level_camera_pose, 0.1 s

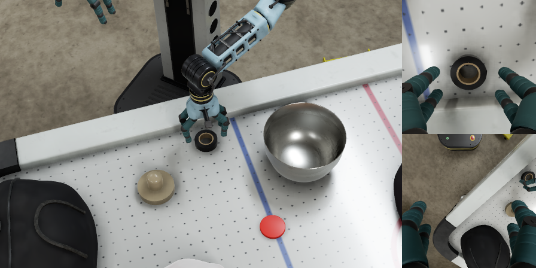R -336 1110 1206, 0 100 0, 87 0 -49, 112, tips 19 -66 131, 19 66 131, -19 66 131, -19 -66 131. L -60 1443 1066, 1 100 -7, -98 0 -18, 78, tips 19 47 131, 19 -47 131, -19 -47 131, -19 47 131. Camera 2264, -4 81 59, 100 5 0
R416777551500600500587500451112t500500500i500500500m500500500r500500500 L485861517501600493402500482078t500500500i500500500m500500500r500500500

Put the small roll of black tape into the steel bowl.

L485865516501600493402500482068t500494500i500505500m500505500r500495500
